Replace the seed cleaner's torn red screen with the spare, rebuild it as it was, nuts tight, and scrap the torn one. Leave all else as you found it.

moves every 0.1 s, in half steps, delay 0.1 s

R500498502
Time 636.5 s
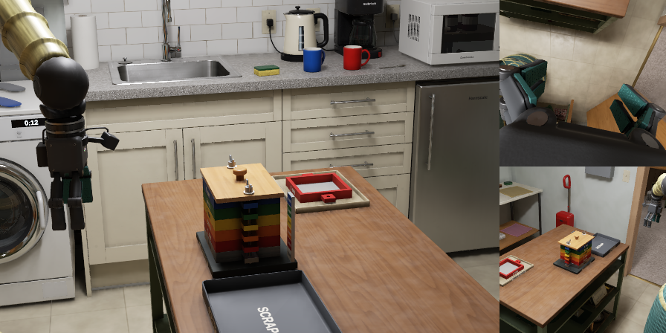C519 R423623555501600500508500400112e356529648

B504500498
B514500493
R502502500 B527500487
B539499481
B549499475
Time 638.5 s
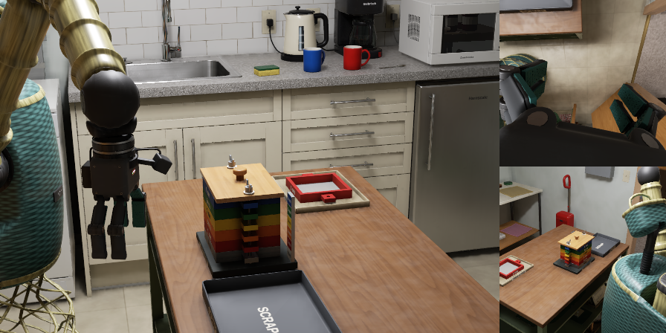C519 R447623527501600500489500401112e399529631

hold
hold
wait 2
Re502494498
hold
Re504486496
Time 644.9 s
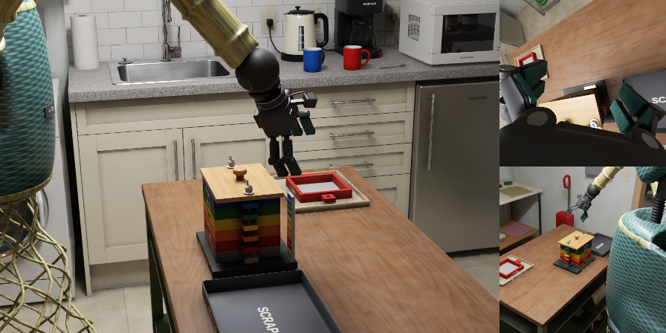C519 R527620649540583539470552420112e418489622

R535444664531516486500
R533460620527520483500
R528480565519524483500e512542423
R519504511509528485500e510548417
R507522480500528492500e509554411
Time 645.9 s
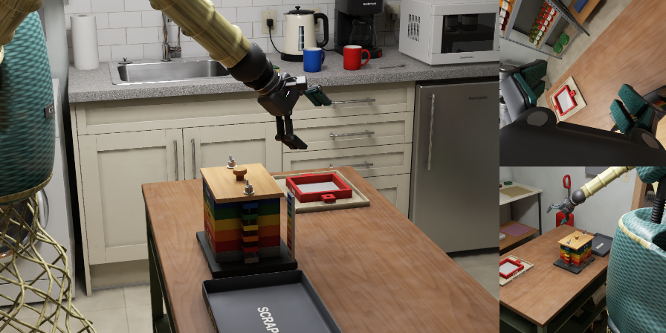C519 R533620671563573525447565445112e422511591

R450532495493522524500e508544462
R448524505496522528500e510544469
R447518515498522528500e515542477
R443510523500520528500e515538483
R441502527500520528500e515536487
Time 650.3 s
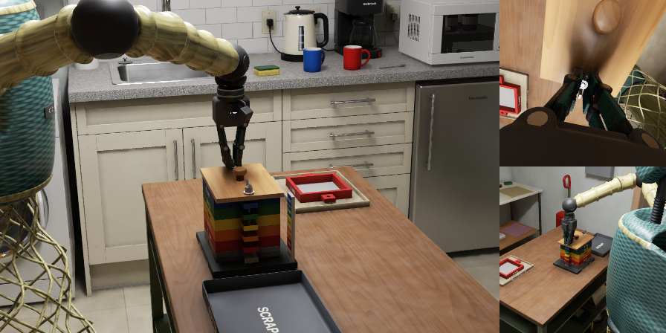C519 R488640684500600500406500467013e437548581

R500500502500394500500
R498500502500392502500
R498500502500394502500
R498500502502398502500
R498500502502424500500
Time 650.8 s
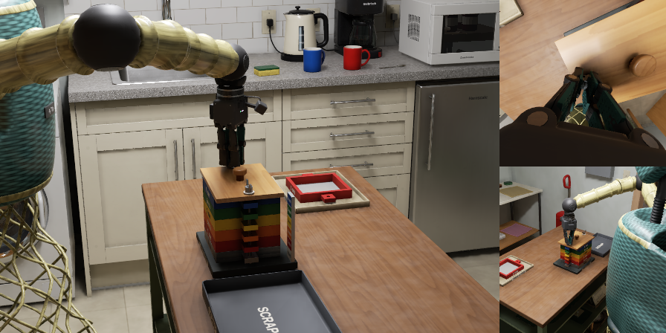C519 R488640684500600500475500403012e438553579

R498500502500464500500
hold
hold
R500500502500502500519
hold
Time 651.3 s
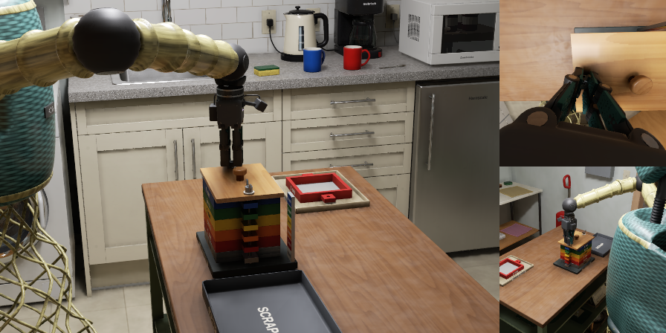C519 R488640684500600500490500400012e438554578

hold
hold
R498494500
R500470498e494494494
R500454506
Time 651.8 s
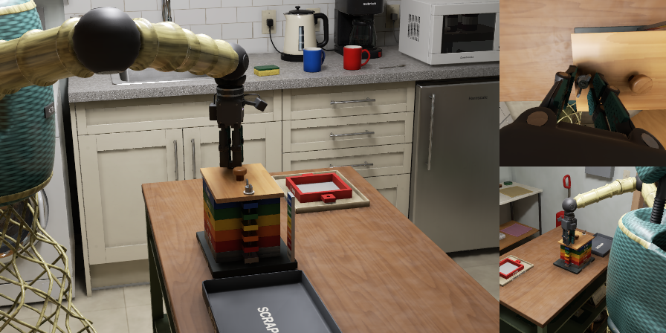C519 R488637684500600500490500401031e437553578

R504466530
R505488548
R504500538
hold
hold
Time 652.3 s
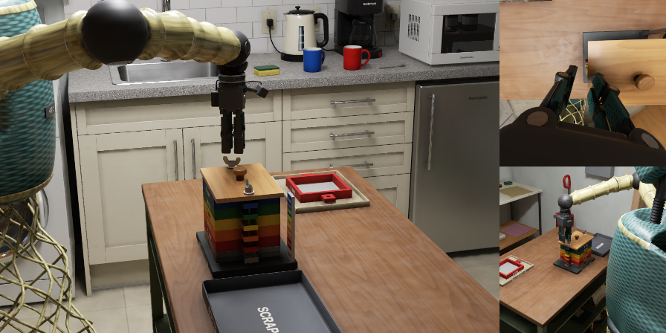C519 R489633691500600499490499401031e440551584

R498500498502500500470
hold
hold
hold
R494504500
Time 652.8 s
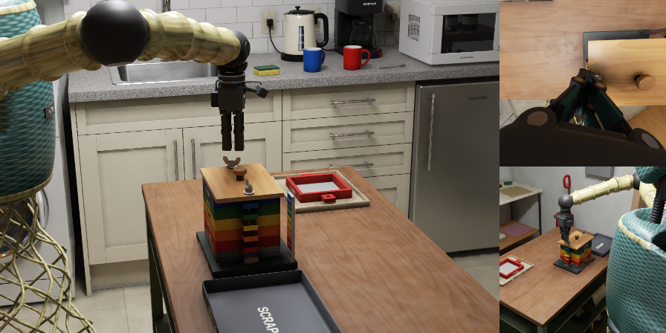C519 R488633691500600500490500401000e440551583

R474520501
R456532502
R454522495500504500500
R463504480500508500500
R474498455500508500500
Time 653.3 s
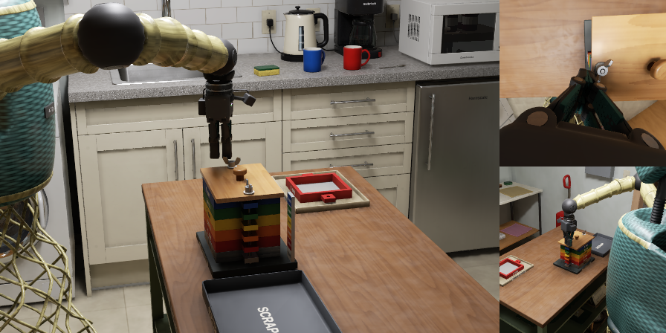C519 R479638689501600500487500401000e438552580

R487498439500508502500
R505500444500510502500
R530500462500510500500
R567500476498510500500e506512502
R591500481498510500500
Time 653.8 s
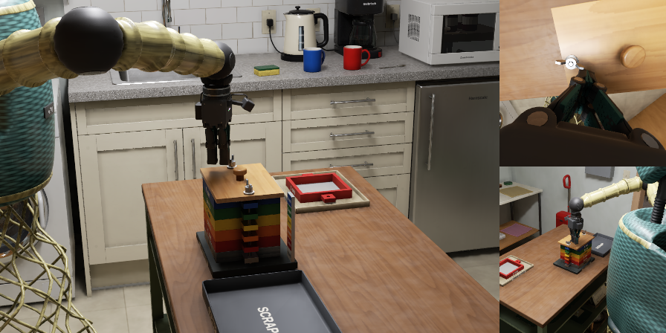C519 R484638677500600500479500402000e432553572

R578502494500510500500
R549500513500510500500
R530498544498508498500
R521498563498508498500
R503500560500510498500
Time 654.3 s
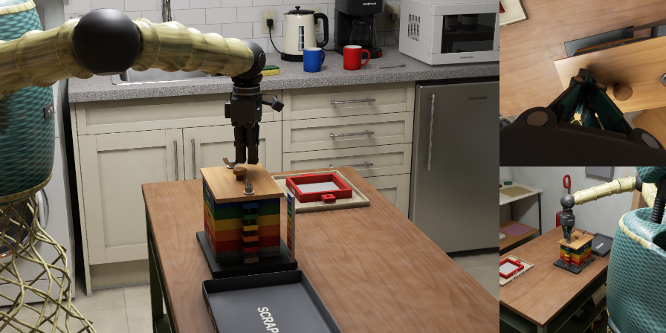C519 R498638683500600500470500405000e440553582

R476500543500510500500
R436498534502510500500
R412498533502510498500
R423498520500508500500
R450498497500508500500
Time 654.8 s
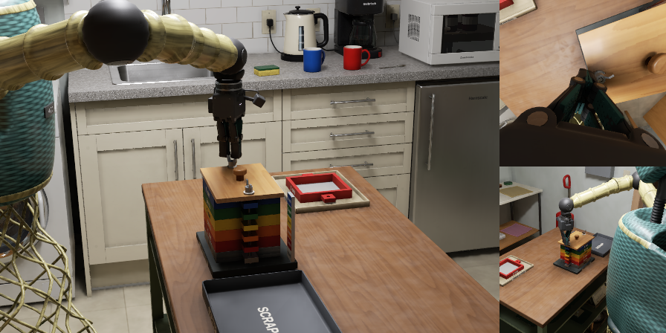C519 R483638692501600500462500408000e440550584

R464500462500510502500e472504457
R471500440500510502500
R489498445500510502500
R518498457500510500500
R558500459500510500500
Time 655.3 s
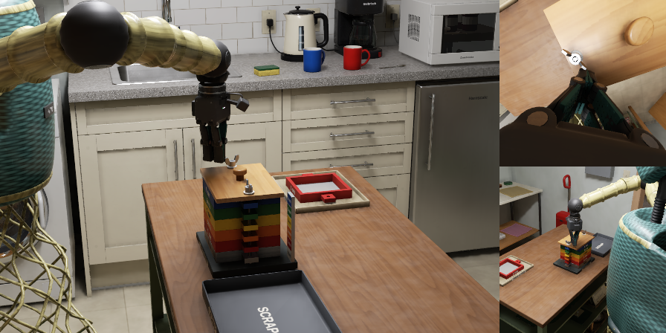C519 R479637681500600500454500411000e433550574

R582500455500510500500
R572500470498508500500
R550500499498508500500
R540500536498510500500
R535500556500510498500
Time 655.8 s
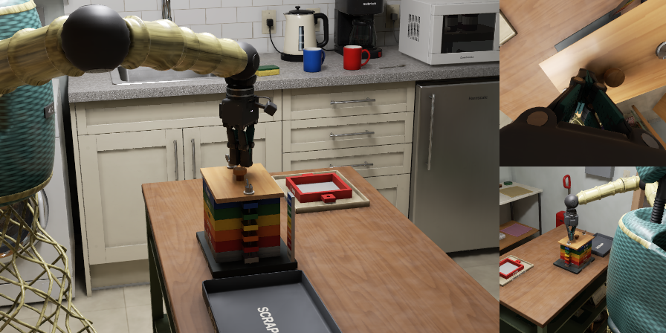C519 R495637677499600500446500416000e436551577

R519500555500508498500
R489500547500508500500
R449498551500510500500e511494519
R425496556500510498500
R432498540500510498500
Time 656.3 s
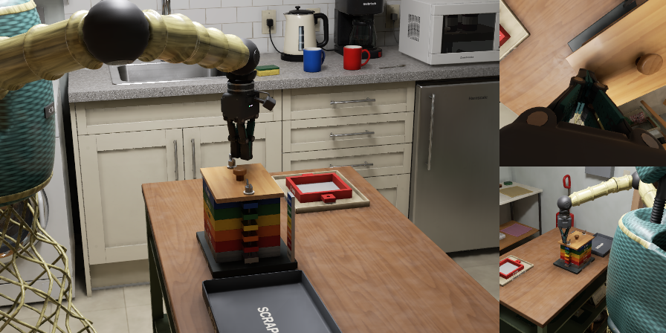C519 R489638691500600500439500421000e441549586

R449498511500510500500
R455500474502508502500
R457498450502508502500
R473498447500510502500
R503500454500510500500
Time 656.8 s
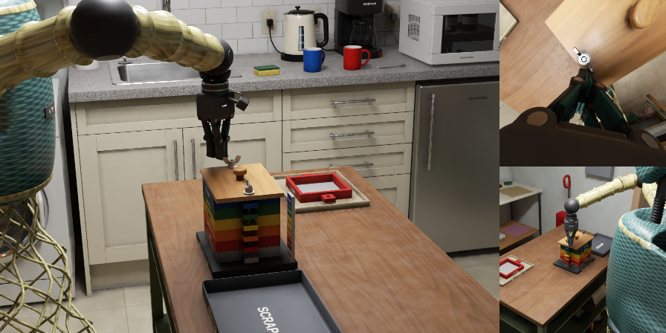C519 R478637685500600500432501426000e435547578

R543502446500510500500
R567500436498510502500
R561500451498510502500
R547500483500508500500
R547500523500508498500e525508527
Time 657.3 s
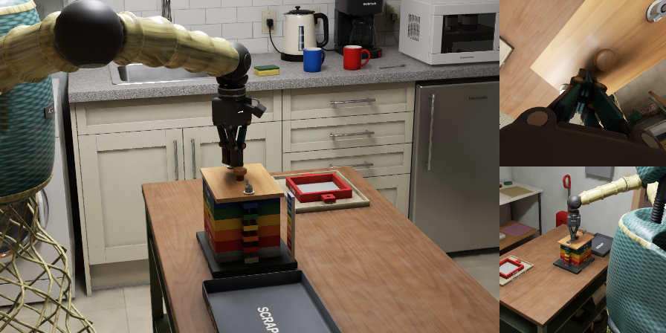C519 R491637673499600501426500433000e432549573

R551498545498510498500
R533500548498510500500
R503500550500510498500
R465498564502508498500
R444496575502508498500
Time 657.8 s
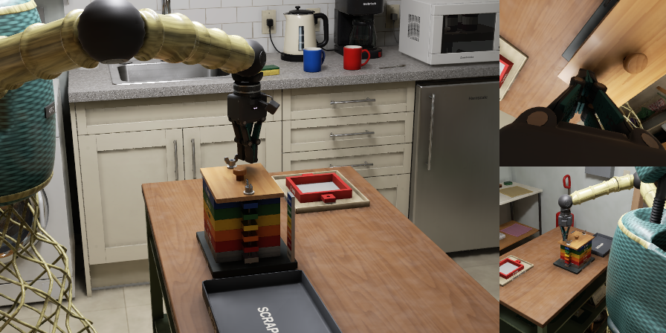C519 R495637686500600500420500439000e440549584

R445498559500510500500
R453498525500510500500
R447498487500510500500
R444500463500508500500
R462500458500508502500
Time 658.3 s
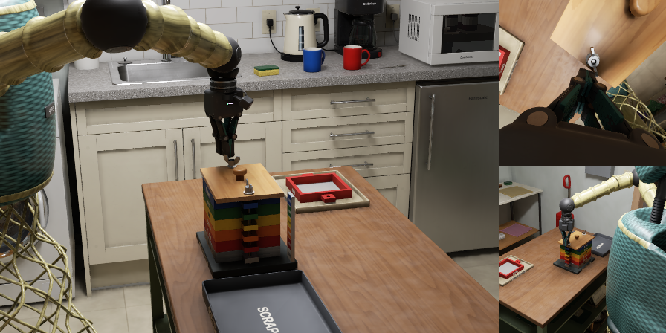C519 R480637690501600500416500446000e438545584

R492498454500510502500
R524500435500510502500e467512450
R544500420500510500500e467520450
R547500435500510500500
R543500472500510500500
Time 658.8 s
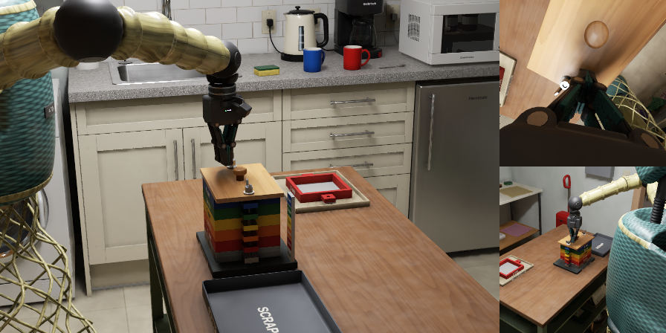C519 R486637674500600501411500454000e430548572

R553500509498508500500
R560498529498508500500
R544498538498510500500
R516500539500510498500
R488496545500510498500
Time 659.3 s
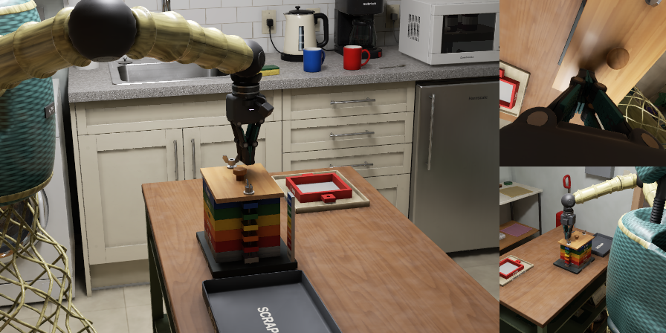C519 R497637680499600500407499462000e437548580

R474490543500508498500
R482478529
R488470509500502500500
R475478491
R463494484500500500540
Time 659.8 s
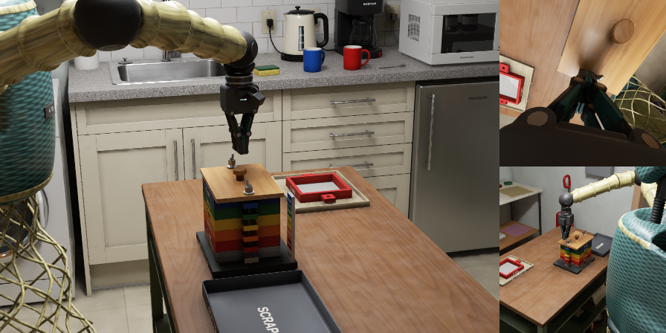C519 R491632685500600500406500466000e437543582

R473500489
hold
R500500502
hold
hold
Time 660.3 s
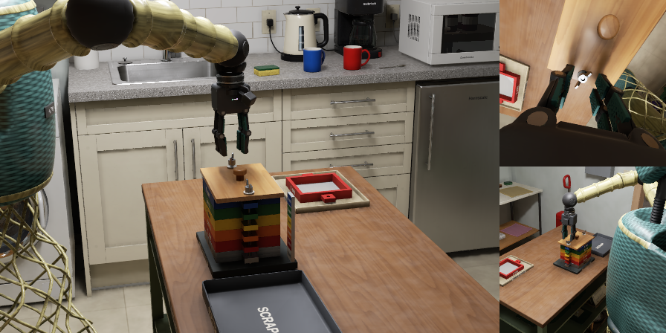C519 R488632684500600500406500466040e435543580

hold
hold
R500500502500502500500
R500500500500510500500
R500502500500522500494
R500508502500540500500
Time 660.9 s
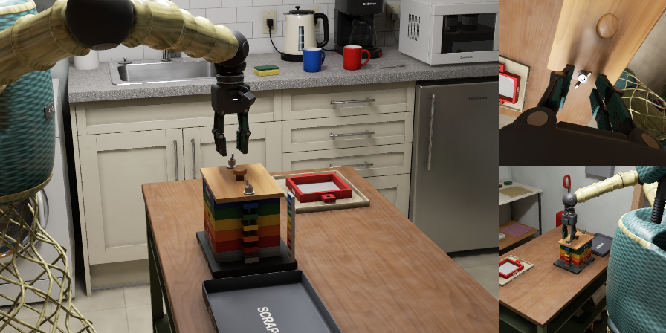C519 R488632683500600500404500471040e435542581

R500516502500550500500
R500524502500536500500e506508504
R500530500
R500524500
R498512500500500500466
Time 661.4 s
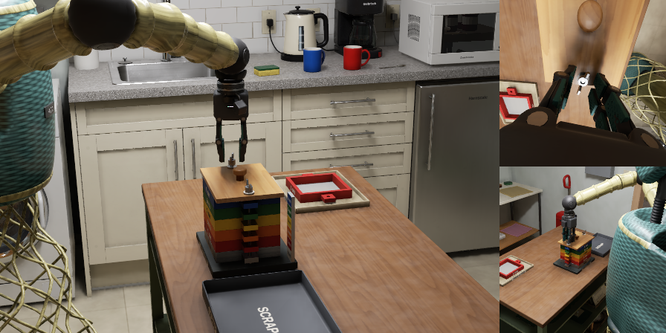C519 R488638684500600500400500498034e436544582

R498504502
hold
hold
R500500500500492500500
R500498500500456500500
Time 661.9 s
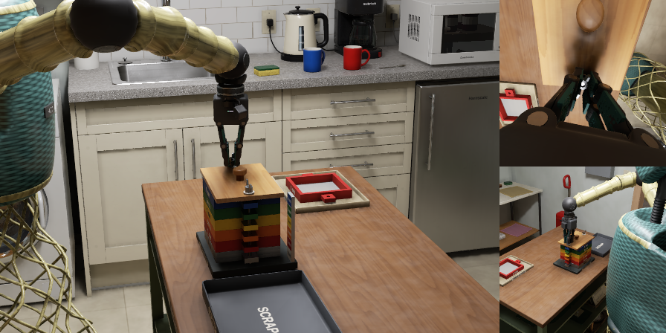C519 R488639684500600500400500498012e437544582

R500496500502416500500
R500492502502398500500
R500490502500398500500
R500494500500430500500
R500500500500472500500
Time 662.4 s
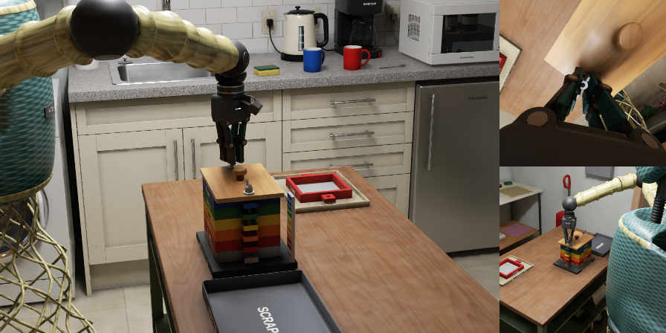C519 R488637684500600500430500429012e437548580

hold
hold
hold
R500484502
R502470502e496494498
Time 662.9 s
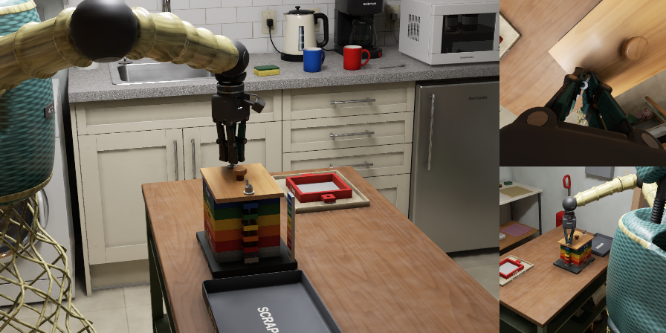C519 R488637684500600500434500425012e436548580

R512470505500502500500
R531482510500506500500
R561496519500512500500
R588510527500516500500
R606518532500520500500
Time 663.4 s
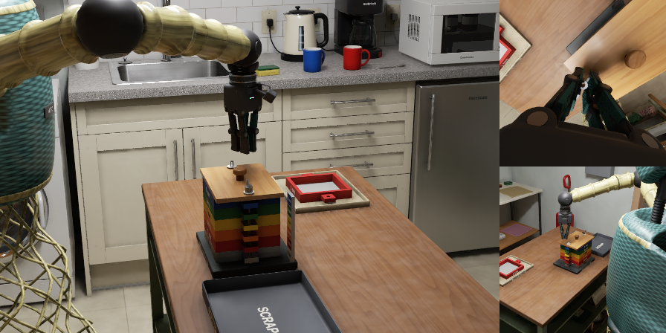C519 R500633687499600500428500430012e441548586

R616522536500522498500
R614536536500522498500
R606556532500520496500
R590582527500518496500
R571600520500514498500
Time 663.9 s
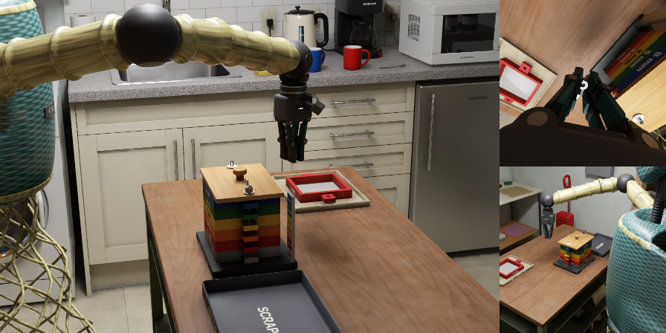C519 R529646696499600500416499445012e455558606

R551612515500510498500
R535620512500506496500
R520624507500504496500
R512618503
R506596502
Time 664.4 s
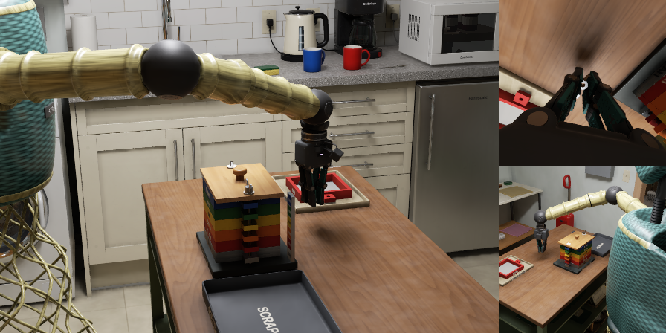C519 R538677698499600500413499450012e461577617

R500570500
R498540500
R498520500500500500524
R498508500
hold
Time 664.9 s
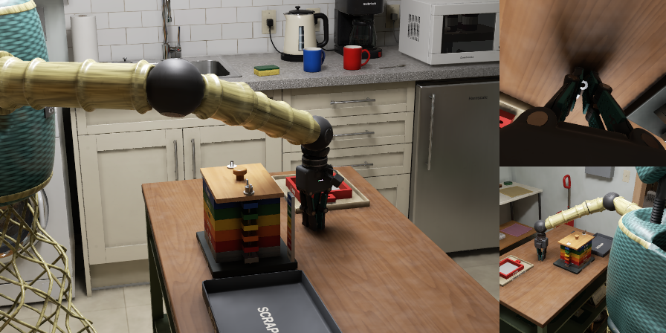C519 R538688699500600500413500450024e462584618

hold
R500500500
hold
hold
R500482500
R500460500
